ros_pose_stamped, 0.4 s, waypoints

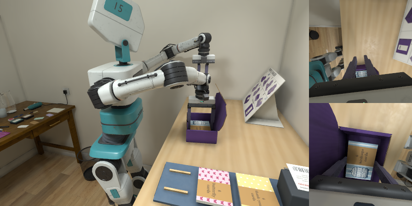R 470 -5 36, 0 0 -100, -100 3 0, 104. L 490 245 221, -1 0 -100, 100 0 -1, 29. Base. Camera 383 -880 498, -17 92 -35, 99 16 -4
right_pose: {position: {x: 0.4700, y: -0.0050, z: 0.0364}, orientation: {x: -0.696, y: 0.718, z: 0.000, w: 0.001}}
right_gripper: {position: 0.1043}
left_pose: {position: {x: 0.4904, y: 0.2451, z: 0.2207}, orientation: {x: -0.707, y: -0.707, z: 0.003, w: 0.001}}
left_gripper: {position: 0.0289}
base: {forward: 0.0000, left: 0.0000, turn_left: 0.000}

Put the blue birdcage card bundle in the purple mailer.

right_pose: {position: {x: 0.4702, y: -0.0051, z: 0.0184}, orientation: {x: -0.696, y: 0.718, z: 0.000, w: 0.001}}
right_gripper: {position: 0.1193}
left_pose: {position: {x: 0.4904, y: 0.2451, z: 0.2208}, orientation: {x: -0.707, y: -0.707, z: 0.003, w: 0.001}}
base: {forward: 0.0000, left: -0.0001, turn_left: 0.000}
